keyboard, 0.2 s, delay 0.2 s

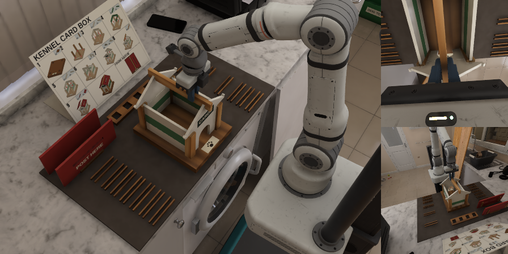R 12 968 821, 0 100 0, 60 0 80, 11. Base. Camera 1213, 0 81 59, 100 0 0

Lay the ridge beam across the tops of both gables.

> z15
